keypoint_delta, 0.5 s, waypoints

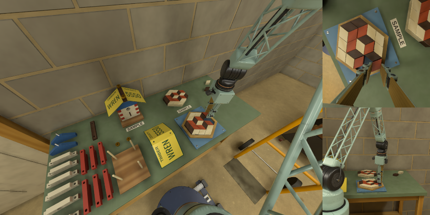R 338 616 460, 0 100 0, 3 0 100, 33. Base. Camera 671, 0 77 64, 100 0 0

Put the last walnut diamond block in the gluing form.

R500503499500501488500501515 B500500500
